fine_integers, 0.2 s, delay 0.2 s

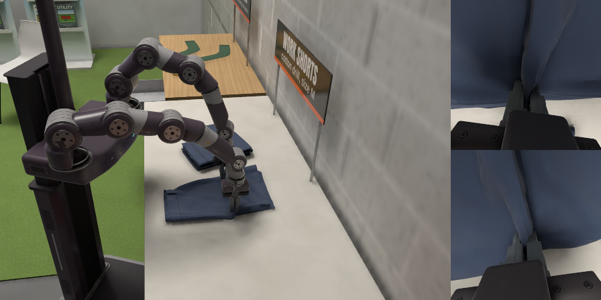R 533 69 817, 0 0 -100, 92 40 0, 10. L 448 255 817, 0 0 -100, -92 -40 -1, 13. Base. Camera 780 -1119 1857, -20 82 -54, 97 25 2
53324,6936,81724,-17223,-26227,-37,955,44823,25499,81722,-26259,17133,-21,1264,0,0,0

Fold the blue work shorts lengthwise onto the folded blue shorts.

53434,6892,83177,-17247,-26215,-38,533,44811,25600,82997,-26321,17196,153,606,1,9,0
